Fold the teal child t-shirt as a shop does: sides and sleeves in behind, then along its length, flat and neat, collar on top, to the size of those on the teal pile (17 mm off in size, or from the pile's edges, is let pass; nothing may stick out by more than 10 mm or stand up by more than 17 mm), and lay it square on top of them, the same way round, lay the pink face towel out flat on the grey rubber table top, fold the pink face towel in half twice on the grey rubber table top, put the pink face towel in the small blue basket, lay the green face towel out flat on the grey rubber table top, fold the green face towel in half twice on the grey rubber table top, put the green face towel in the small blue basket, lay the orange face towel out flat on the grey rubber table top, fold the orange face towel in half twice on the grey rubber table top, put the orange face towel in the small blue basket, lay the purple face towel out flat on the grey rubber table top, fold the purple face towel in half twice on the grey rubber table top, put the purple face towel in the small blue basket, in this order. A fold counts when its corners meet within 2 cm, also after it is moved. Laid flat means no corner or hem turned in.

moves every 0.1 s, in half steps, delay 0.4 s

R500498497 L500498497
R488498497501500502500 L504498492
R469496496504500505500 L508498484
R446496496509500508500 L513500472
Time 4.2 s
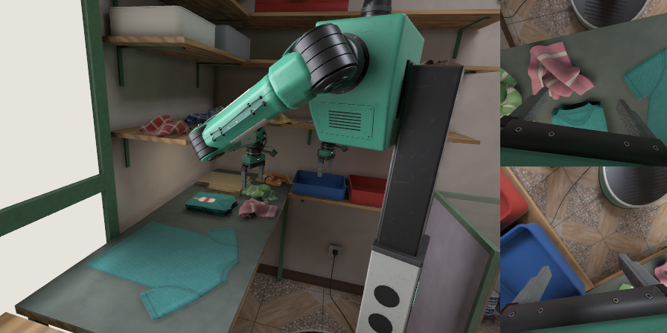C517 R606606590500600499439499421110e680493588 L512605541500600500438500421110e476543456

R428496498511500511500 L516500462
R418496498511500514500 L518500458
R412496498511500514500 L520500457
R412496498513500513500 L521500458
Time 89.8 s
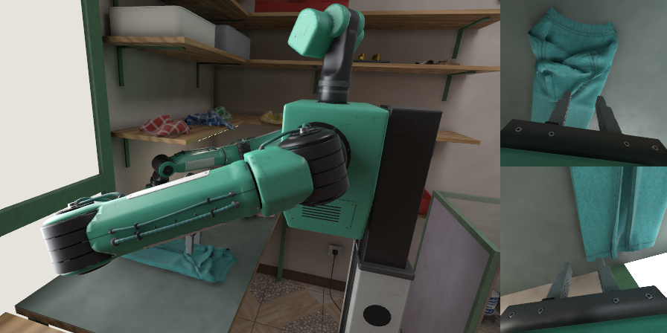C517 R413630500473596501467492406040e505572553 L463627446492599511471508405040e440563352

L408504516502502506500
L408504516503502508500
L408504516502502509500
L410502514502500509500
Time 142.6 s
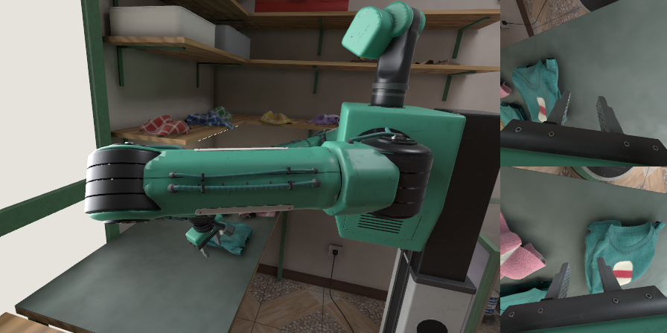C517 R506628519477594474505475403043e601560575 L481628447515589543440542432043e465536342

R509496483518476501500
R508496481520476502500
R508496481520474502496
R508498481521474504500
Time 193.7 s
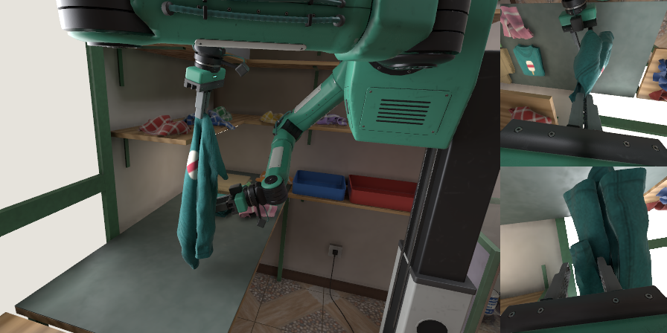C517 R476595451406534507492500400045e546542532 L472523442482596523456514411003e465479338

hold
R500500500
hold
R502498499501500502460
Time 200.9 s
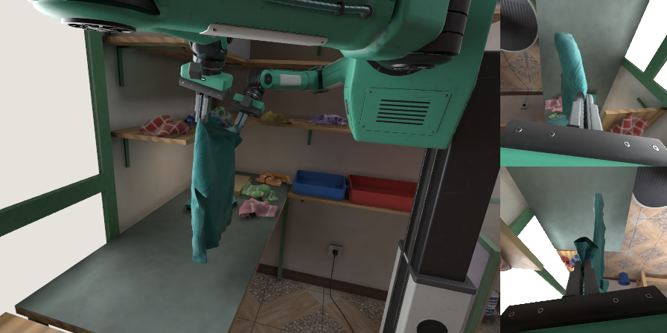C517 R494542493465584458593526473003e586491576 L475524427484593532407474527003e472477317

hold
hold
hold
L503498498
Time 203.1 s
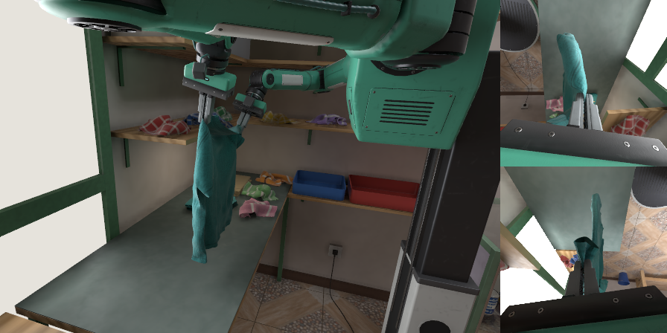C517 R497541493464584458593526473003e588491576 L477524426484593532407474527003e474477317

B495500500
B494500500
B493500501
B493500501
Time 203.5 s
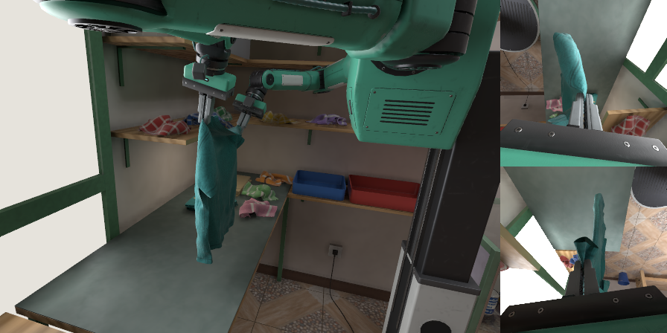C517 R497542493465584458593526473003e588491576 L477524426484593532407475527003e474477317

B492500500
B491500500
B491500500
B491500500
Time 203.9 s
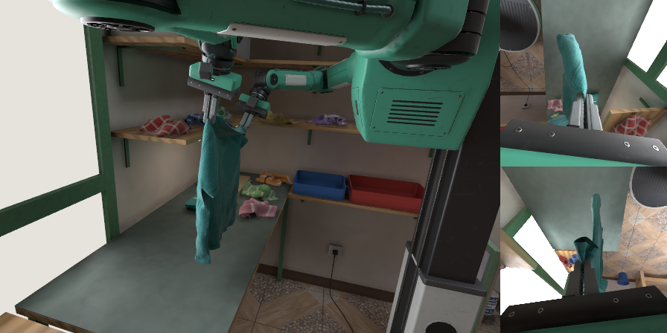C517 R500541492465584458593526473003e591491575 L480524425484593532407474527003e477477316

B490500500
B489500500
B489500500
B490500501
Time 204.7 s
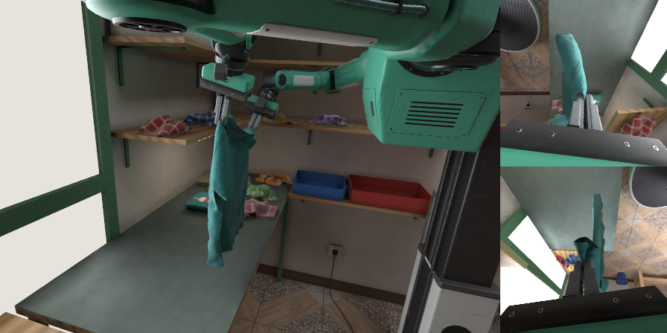C517 R507542490465584458593526473003e599491572 L488524423484593532407475527003e485477313

B490500500
B490500500
B491500500
B491500500
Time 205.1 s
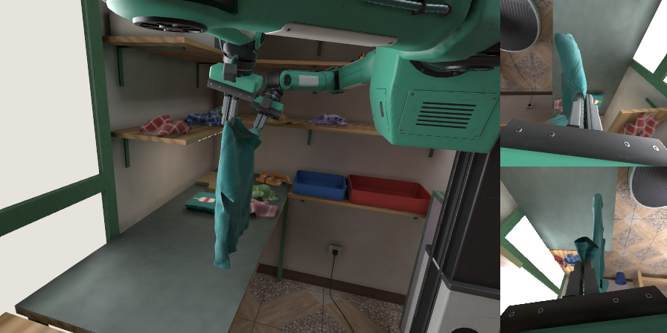C517 R512542488465584458593526473003e603491571 L493524421484593532407475527003e490477312

B492500501
B492500501
B493500500
B494500500
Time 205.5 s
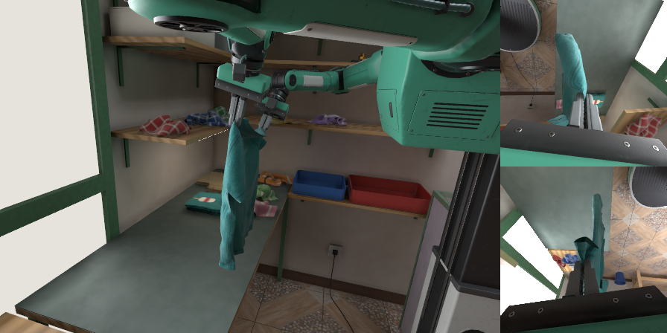C517 R515542487465584458593526473003e607491570 L496524420484593532407474527003e494477311

B495500500
B495500500
B496500500
hold
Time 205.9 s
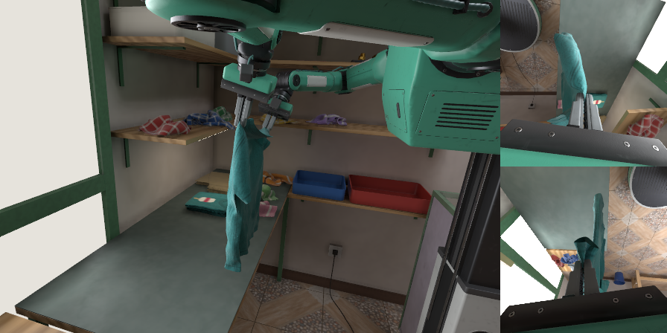C517 R519542485465584458593526473003e610491569 L500524419484593532407474526003e497477310

B499500500
hold
hold
hold
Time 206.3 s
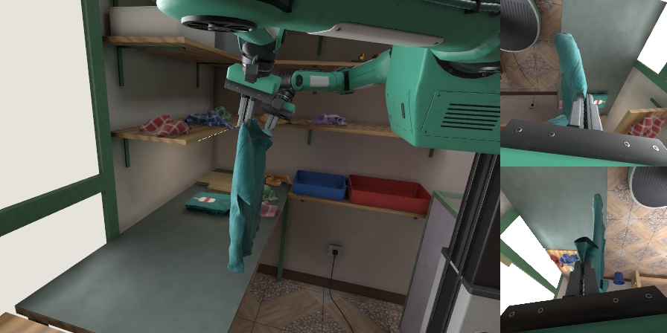C517 R521542485465584458593526473003e612491568 L502524419483593532407474526003e499477309

hold
hold
hold
hold
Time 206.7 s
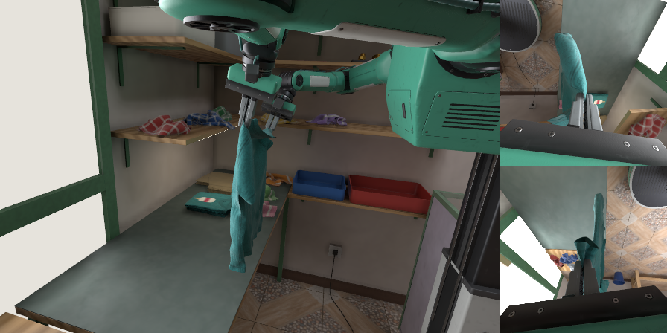C517 R521542485465584458593526473003e612491568 L502524418484593532407475526003e499477309

hold
hold
hold
hold
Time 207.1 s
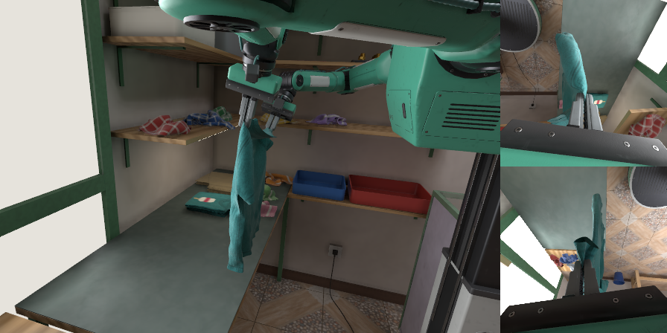C517 R521541485465584458593526473003e612491568 L502524418483593532407474526003e499477309

hold
hold
hold
hold
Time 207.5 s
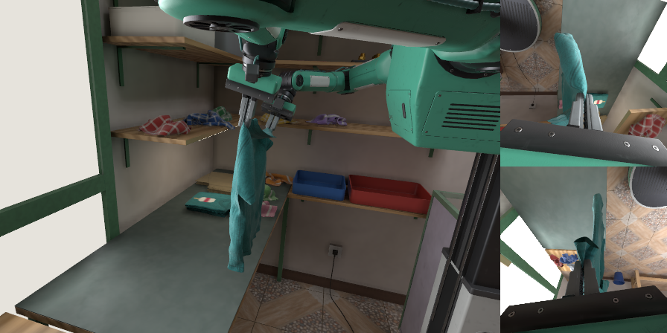C517 R521542485465584458593526473003e612491568 L502524418483593532407474526003e499477309

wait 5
R503502498 L503502498
R503510498e496514498 L503510498e500514500
R502520499e494526499 L502522499e498526501
R502530499e494534499 L502530499e498534501
R502536499e497542500 L502536499e500540500
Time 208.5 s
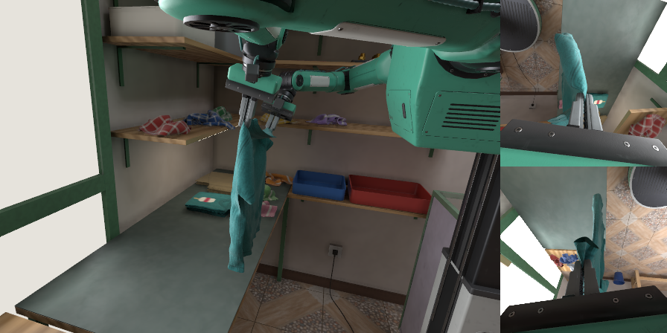C517 R521542485465584458593526473003e612491568 L502524418483593532407474526003e499477309

R502544499e496546498 L502544499e500546500
R503552498e496548498 L503552498e500550500
R503550498e496546498 L503550498e500548500
R500542497e496544498 L502542496e500544500
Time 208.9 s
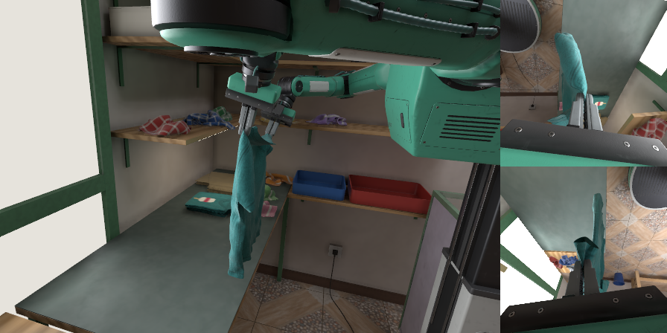C517 R521547485465584458593526473003e612496568 L502530418484593532407475526003e499482309

R500532497e494536499 L500532497e500536500
R503534498e496536501 L502534499e498536501
R503538498e497544500 L503538498e498542501
R502540499e497546500 L503540498e500544500
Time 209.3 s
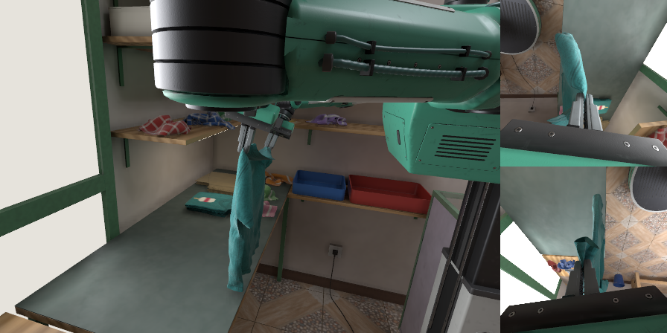C517 R521559485465584458593526474003e612506568 L502541418484593532407475526003e499492309

R502542499e497544500 L502542499e500544500
R502538499e497542500 L502540499e498542501
R502538499e497542500 L502540499e498542501
R502538499e497542500 L503538498e500542500
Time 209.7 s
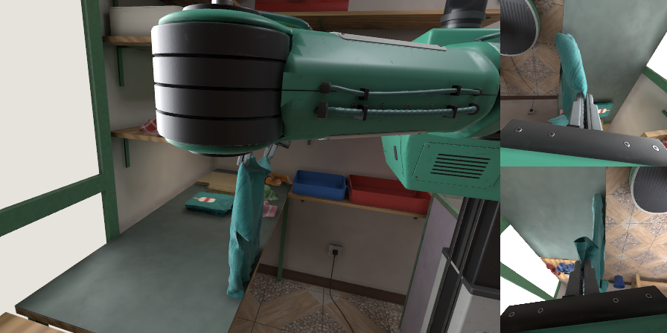C517 R521567485465584458593526473003e612514568 L502549418483593532407474526003e499501309

R502536499e497540500 L503536498e500540500
R503536498e496540498 L502536499e500540500
R503532498e497538500 L502532499e500536500
R502534499e496538501 L502534499e500536500
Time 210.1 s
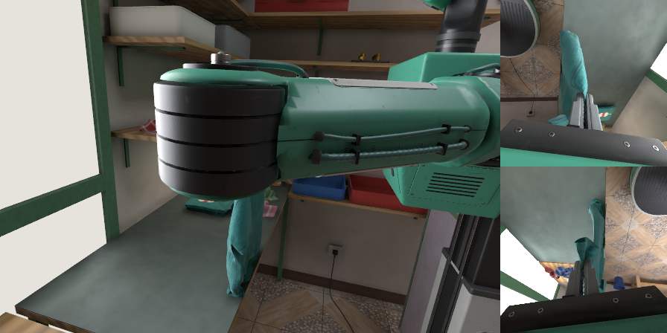C517 R521576485465584458593526473003e612524568 L502559418484593532407475526003e499510309

R502540499e494542499 L503538498e500542500
R502544499e496546498 L503544498e500548500
R502538499e496542498 L500540497e500542500
R502536499e497540500 L500538497e500540500
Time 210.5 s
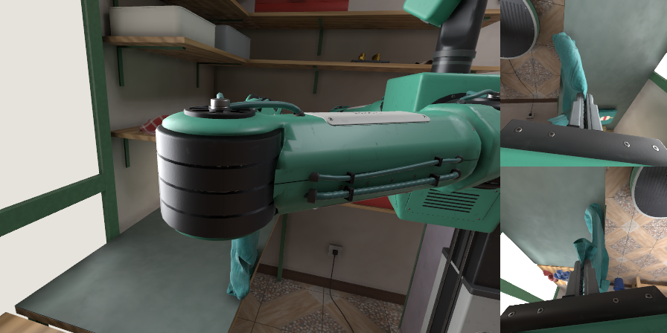C517 R521583485465584458593526473003e612532568 L502566418484593532407474526003e499519309

R503538498e497542500 L502538499e498542501
R503538498e496544498 L503538498e498542501
R502532499e494540499 L502530499e498538501
R500522497e496532501 L502522499e498530501
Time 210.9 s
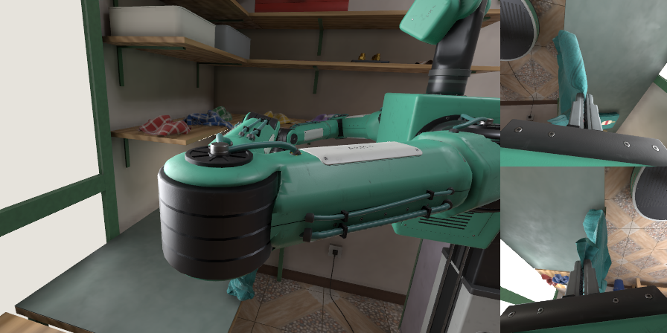C517 R521594485465584458593526473003e612541568 L502576418483593532407474526003e499528309

R502512499e497520500 L502514499e498518501
hold
L503500498
hold
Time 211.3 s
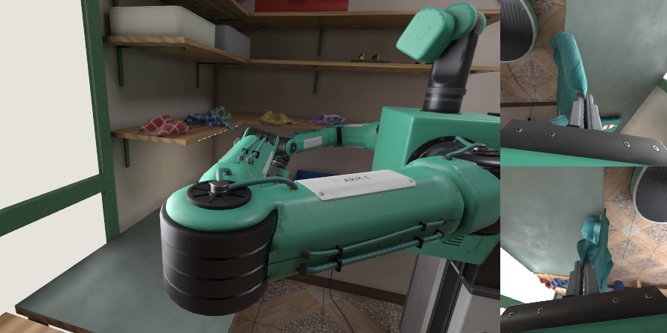C517 R521601485465584458593526473003e612550568 L502583418483593532407474526003e499536309

hold
hold
hold
R518516494501500502500 L518516494501500502500
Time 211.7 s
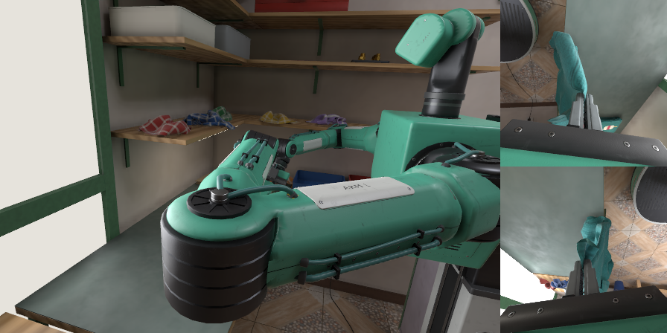C517 R521602485465584458593526473003e612552568 L502585418483593532407474526003e499538309

R535536490504502502500 L536534487501500504500
R550552486508502504500 L545552486501500504500
R556560487508502504500 L545562486502502506500
R551562488508502504500 L537566486501502507500
R541558491508502504500 L527564489501500507500
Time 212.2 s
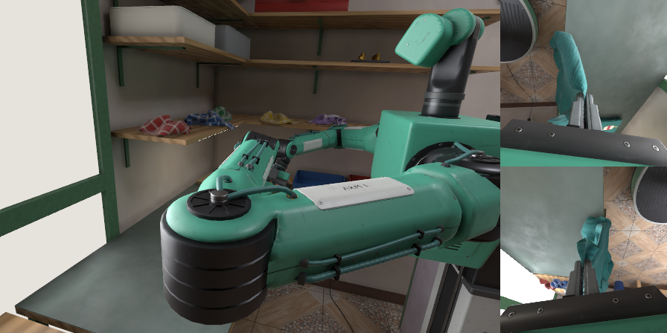C517 R523604485465584458593526474003e613553568 L504586418483593532407474526003e500539309

R528550493508504504500 L516562495502500506500
R518544496508504504500 L508560497
R506540498503502498500 L493558501499500498500e503526500
R499536498498500491500 L478558504497500492500e501518504
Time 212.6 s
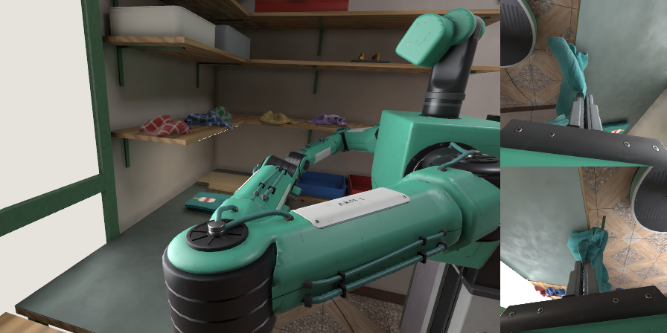C517 R534617482462585463592530473003e619556568 L512599415479592533409470527003e501547307

R491532502497500487500 L460556511497502490500
R486528505497500487500 L445554515496500488500
R484520505496500488500 L441546515496500488500
R479514506496500488500 L439534517497500487500
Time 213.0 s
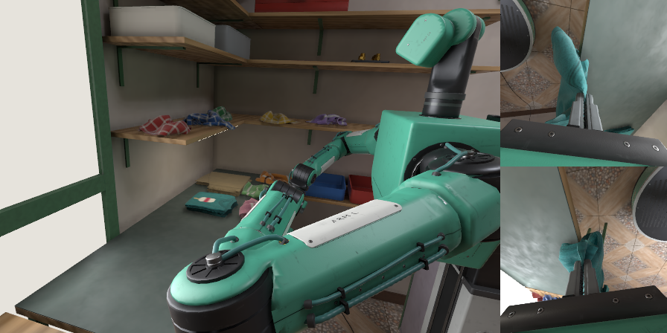C517 R537627481460586468591532473003e620560568 L513613415477591533409468527003e502555308

R472508507496500488500 L441526515497500487500
R465504510497500487500 L441522515497500487500
R454500513496500485500 L439520517496500488500
R444500516496500485500e446502489 L438516518495500486500
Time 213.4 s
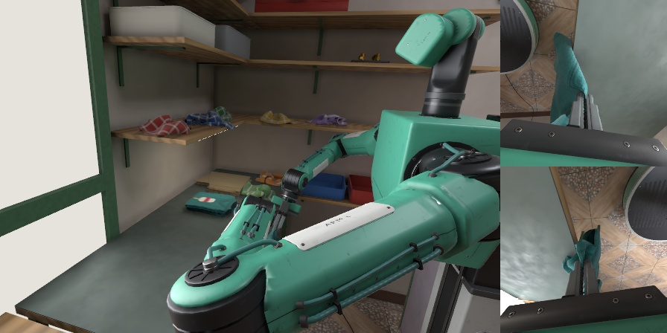C517 R535633482467588466593524472003e615562567 L504624418485594531407476528003e501558310

R435500518495500486500e441502485 L434512519496500485500
R432500520495500486500 L434510519497500487500
R442498517497500490500 L447506513497500490500
R460498511499500493500 L463500508498500494500e491496530
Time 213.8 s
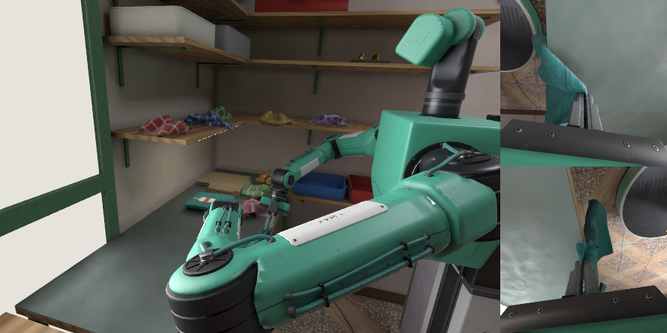C517 R526635485477590463595512472003e607564565 L489630422496596528405488528003e499560316

R481496505 L482498504499498498500e495498516
Le497500510
R502498499
hold
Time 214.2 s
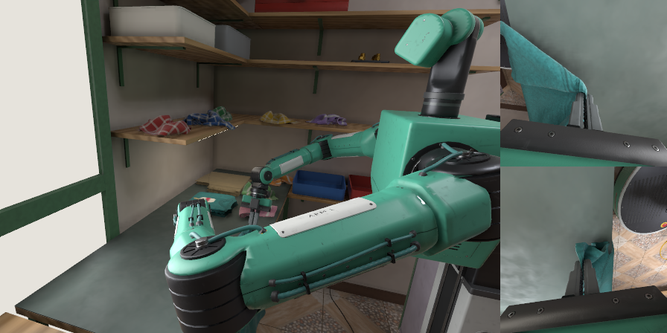C517 R512636489487591460596501472003e596565562 L475633426507597525404499529003e497561325

hold
hold
L499498498
R500498500
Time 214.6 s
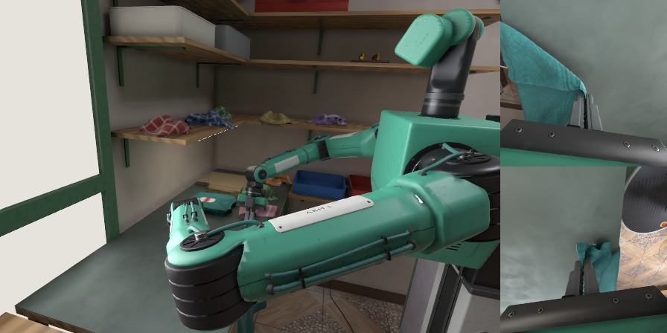C517 R509635490488591460596500472003e593565561 L473633427508597525404500528003e496560327

hold
hold
hold
hold
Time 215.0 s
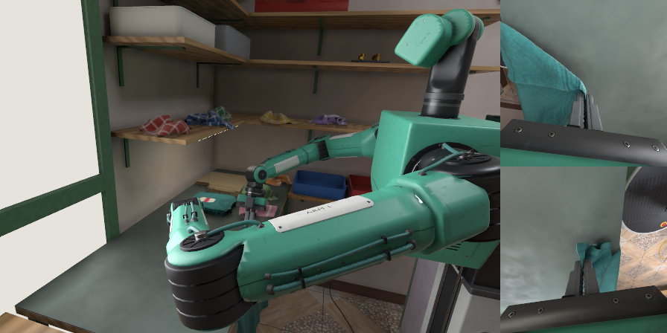C517 R509636490488591460596500472003e593565561 L472633427507597525404500528003e496560327

hold
hold
hold
hold
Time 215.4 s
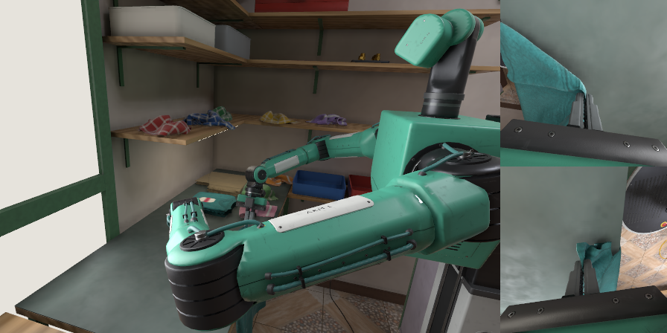C517 R509636490488591460596500472003e593565561 L472633427507597525404500528003e496560327

hold
hold
hold
hold
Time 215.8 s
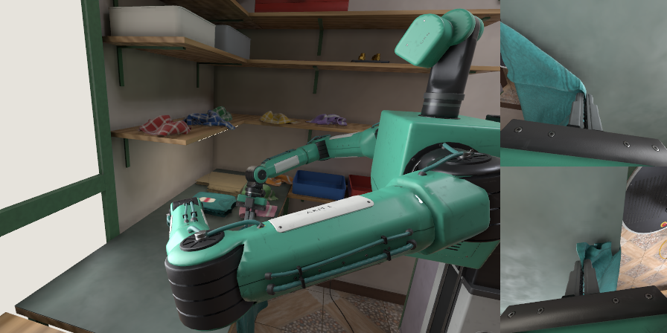C517 R509636490488591460596500472003e593565561 L472633427507597525404500528003e496560327

hold
hold
hold
hold
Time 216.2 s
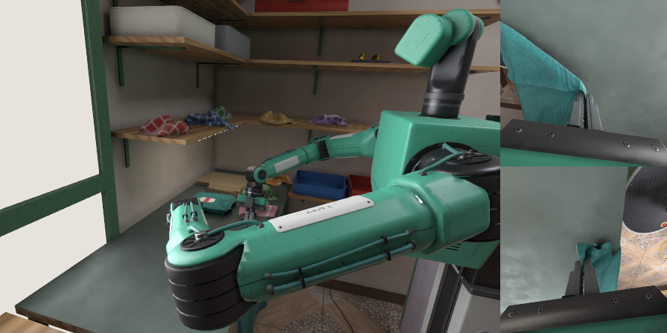C517 R509636490488591460596500472003e593565561 L472633427507597525404500528003e496560327

hold
hold
hold
B504500500
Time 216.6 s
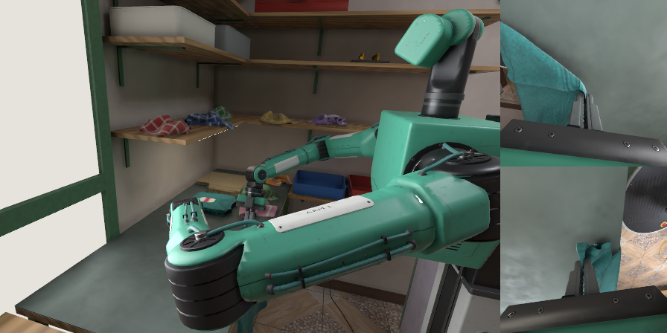C517 R509636490488591460596500472003e593565561 L472633427507597525404500528003e496560327

B513500500
B524500501
R494502499499500498500 B534500501
B541499501
B547499501
B550499501
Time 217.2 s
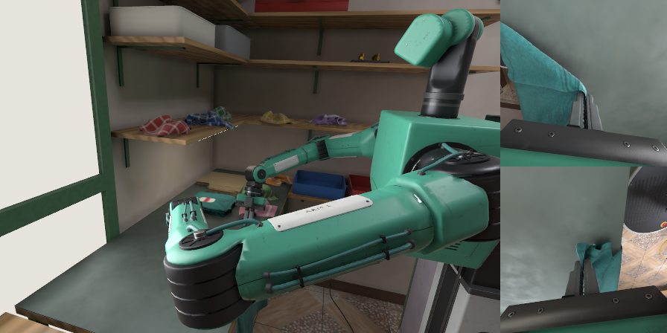C517 R508635490488591460596501472003e591565561 L471632427507597525404500528003e494560328

B551500501
B550500501
B546500501
L502498499 B540499501
